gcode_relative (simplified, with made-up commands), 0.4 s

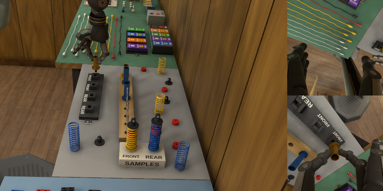R 403 -39 920, -4 5 -100, -57 82 6, 15, tips 0 -18 145, 23 90 139, 0 15 147, -23 90 139. L 445 276 1079, 0 0 -100, 0 -100 0, 126, tips 0 76 145, 23 -74 147, 0 -74 147, -23 -74 147. Base. Camera 153 -1054 1451, 35 76 -55, 93 -37 8

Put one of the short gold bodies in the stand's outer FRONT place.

T1 G91 G1 X-4.0 Y-4.7 Z-6.9 A0.4 B-0.4 C0.0 S0.5
